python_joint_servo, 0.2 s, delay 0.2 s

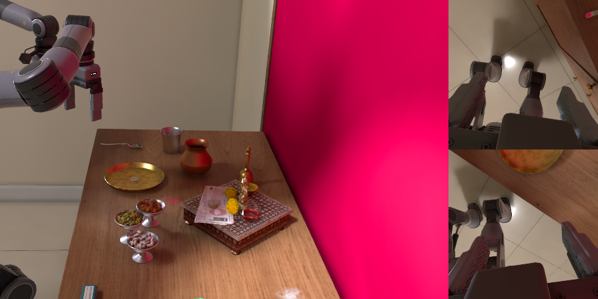R joints 14 106 10 130 -62 98 -139, 274 -363 240, 0 0 -100, 0 -100 0, 94. L joints 110 1 -102 84 -69 81 -100, 402 -41 167, 0 0 -100, 0 -100 0, 94. Torso joints 313. Camera -541 -1419 756, 73 54 -42, 62 -78 7
right.servo_j([0.251, 1.846, 0.169, 2.265, -1.088, 1.711, -2.425])
right.gripper.move(0.094)
left.servo_j([1.922, 0.017, -1.775, 1.470, -1.197, 1.421, -1.751])
left.gripper.move(0.094)
torso.move(0.313)

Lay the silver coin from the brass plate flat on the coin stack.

right.servo_j([0.247, 1.864, 0.184, 2.253, -1.069, 1.713, -2.434])
left.servo_j([1.930, 0.017, -1.766, 1.464, -1.190, 1.433, -1.755])
torso.move(0.301)
